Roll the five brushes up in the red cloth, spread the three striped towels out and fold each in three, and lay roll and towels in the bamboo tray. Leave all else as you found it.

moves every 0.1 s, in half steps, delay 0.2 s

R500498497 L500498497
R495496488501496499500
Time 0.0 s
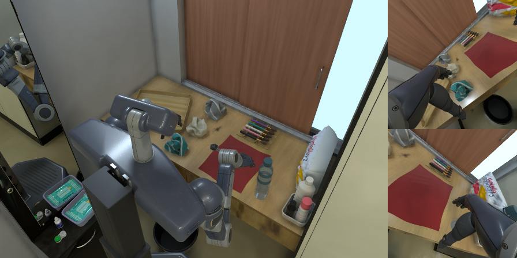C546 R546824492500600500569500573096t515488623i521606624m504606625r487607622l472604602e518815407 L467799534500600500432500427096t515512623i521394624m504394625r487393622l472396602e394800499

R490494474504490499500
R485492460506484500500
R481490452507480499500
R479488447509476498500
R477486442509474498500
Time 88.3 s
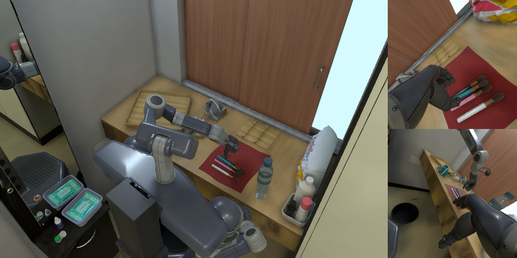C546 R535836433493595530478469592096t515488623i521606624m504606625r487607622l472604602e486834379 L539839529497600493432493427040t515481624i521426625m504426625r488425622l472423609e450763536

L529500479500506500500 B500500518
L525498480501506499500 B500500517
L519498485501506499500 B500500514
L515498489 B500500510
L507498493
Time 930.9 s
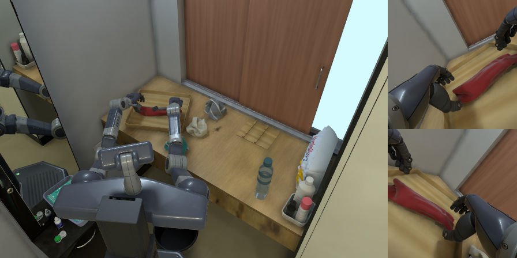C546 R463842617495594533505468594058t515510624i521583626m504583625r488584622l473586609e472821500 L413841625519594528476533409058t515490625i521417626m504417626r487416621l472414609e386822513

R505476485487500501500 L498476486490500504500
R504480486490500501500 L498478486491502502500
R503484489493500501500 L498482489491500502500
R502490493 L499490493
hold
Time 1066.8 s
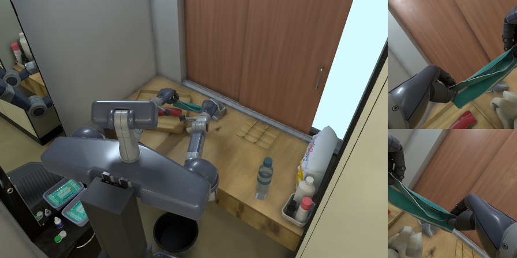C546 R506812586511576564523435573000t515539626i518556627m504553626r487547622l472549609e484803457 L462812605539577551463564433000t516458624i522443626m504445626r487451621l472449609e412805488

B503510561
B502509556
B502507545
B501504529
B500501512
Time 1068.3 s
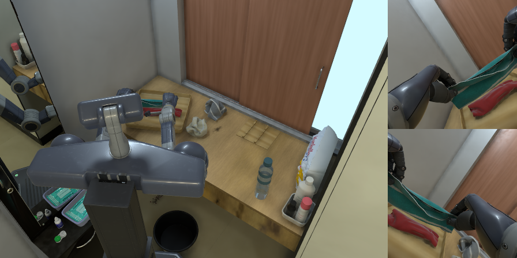C546 R458811598496576565505435576000t515539626i518556627m504553626r487547622l472549609e467803468 L411812607527577558480564426000t516458624i522443626m504445626r487451621l472449609e390805482

R500530497e500532503 L500530497e500532503
R500544497e500542503 L500544497e500542503
R501552499e500542503 L501550499e499542501
R501550499e499540501 L501548499e499540501
R502540496e500538503 L500540497e500538503
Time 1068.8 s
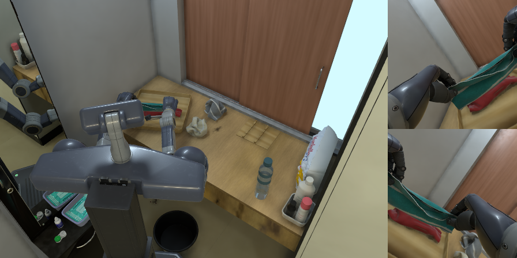C546 R458821599496576565505436576000t515539626i518556627m504553626r487547622l472549609e467811468 L411822607527577558480564426000t516458624i522443626m504445626r487451621l472449609e390813482

R500534497e500538503 L500536497e500538503
R500536497e501538504 L502536496e500538503
R501538499e500538503 L500538497e500538503
R503536497e500538503 L500534497e501538504
R500526497e500538506 L501526499e503536506
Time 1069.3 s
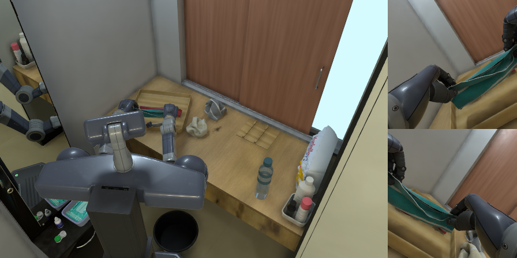C546 R458833598496576565505435576000t515539626i518556627m504553626r487547622l472549609e467822468 L411833607527577559480564426000t516458624i522443626m504445626r487451621l472449609e390824482

R500510497e501522504 Le500520506
Re501504504
hold
hold
hold
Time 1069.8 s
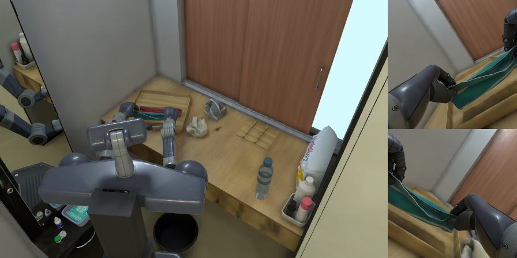C546 R458836598496576565505435576000t515539626i518556627m504553626r487547622l472549609e467828469 L411837607527577559480564426000t516458624i522443626m504445626r487451621l472449609e390830482

hold
hold
hold
R506508516503500500500 L504502513501500499500
R511518536 L507508529504500499500
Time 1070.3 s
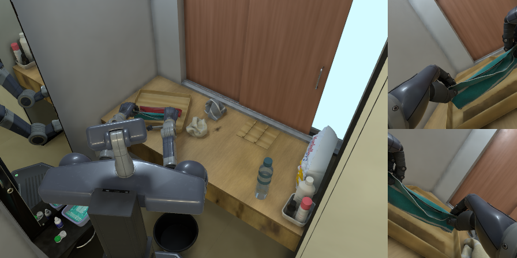C546 R458836598496576565505435576000t515539626i518556627m504553626r487547622l472549609e467828469 L411837607527577558480564426000t516458624i522443626m504445626r487451621l472449609e390830482

R512524540504500499500 L508512536504500499500
R511524536 L507514531504500499500
R506524524503500500500 L503514521
R505522514 L502518511
R501522501497500500500 L501516501497500503500
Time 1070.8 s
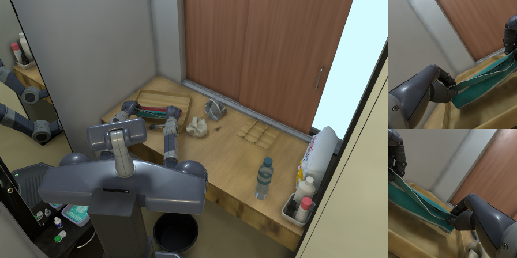C546 R460843609497574567505433574000t515539626i518556627m504553626r487547622l472549609e465820477 L413841615528574561480566428000t516458624i522443626m504445626r487451621l472449609e390824489

R500516494493500501500 L500514494494500503500
R502512487490500501500 L499510487491500502500
R502508485490500501500 L501510483491500502500
R502508482490500501500 L499510482490500504500
R499508482487500501500 L498512480487500504500
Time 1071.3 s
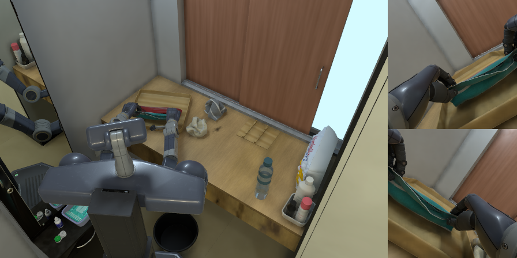C546 R460848608496578562505438578000t515539626i518556627m504553626r487547622l472549609e466820477 L412845614526578556479562424000t516458624i522443626m504445626r487451621l472449609e389824489

R499508482487500501500 L498510480487500504500
R499506482487500501500 L499510482487500504500
R498508483487500501500 L498510483489500502500
R498506486490500501500 L497510484491498502500
R498506486492500500500 L498512486491500502500
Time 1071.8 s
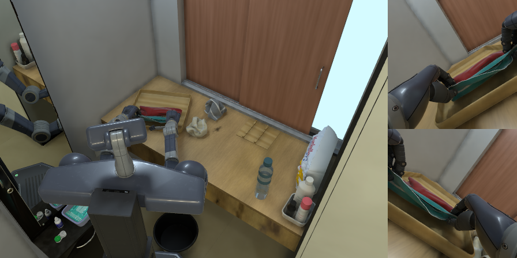C546 R459851603495585552505448585000t515539626i518555627m504553626r487547622l472549609e468823476 L412849609524585547477552417000t516458624i522443626m504445626r487451621l472449609e390826487

R499504487492500500500 L501510489491500502500
R499504490490500501500 L499508490491500502500
R499504490490500501500 L499508490491500502500
L499504493
R502498496 L500500497499500501500
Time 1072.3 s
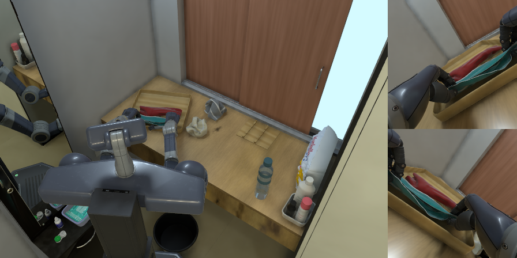C546 R459853600495589544506456590000t515539626i518555627m504553626r487547622l472549609e468823476 L411853606522589539477544413000t516458624i522443626m504445626r487451621l472449609e390826487

L500498497
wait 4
R503498497
hold
hold
hold
